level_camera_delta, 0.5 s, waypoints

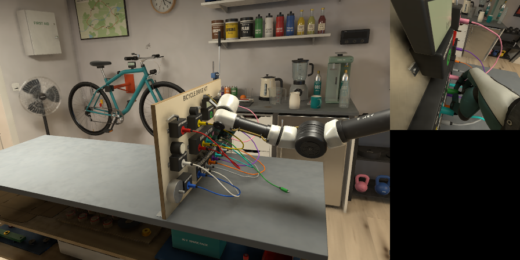R 67 390 1131, -44 88 17, 52 10 85, 0, tips 15 36 105, 19 56 108, 7 45 64, -10 43 56, -22 42 51. Base. Camera 560, -2 29 96, 100 5 0

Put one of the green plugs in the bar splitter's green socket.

R491498503500500500499t506522486i505478484m500500499r500500499l501500500 B500500500
